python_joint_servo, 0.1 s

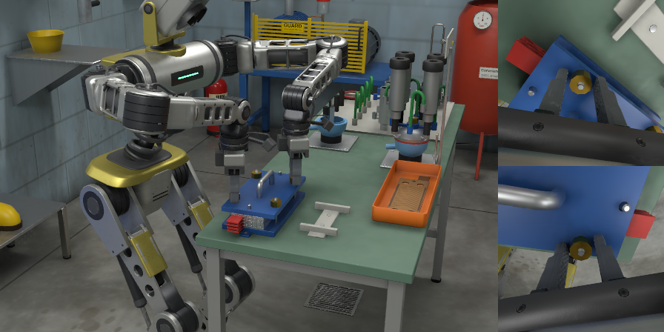R joints 97 29 -105 125 -92 77 57, 311 -67 57, 0 0 -100, 62 -79 0, 33. L joints 94 36 -103 117 89 -79 -57, 369 106 58, 0 0 -100, 68 -73 0, 33. Torso joints 327. Base. Camera 1244 -1231 708, -57 74 -36, 80 61 0
right.servo_j([1.692, 0.497, -1.840, 2.176, -1.598, 1.339, 0.999])
right.gripper.move(0.033)
left.servo_j([1.646, 0.629, -1.793, 2.035, 1.545, -1.385, -0.988])
left.gripper.move(0.033)
torso.move(0.327)
base.move(0.000, 0.000, 0.000)

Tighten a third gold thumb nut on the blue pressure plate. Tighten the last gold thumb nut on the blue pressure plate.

right.servo_j([1.696, 0.496, -1.842, 2.176, -1.596, 1.338, 0.599])
left.servo_j([1.636, 0.631, -1.779, 2.035, 1.541, -1.396, -0.596])
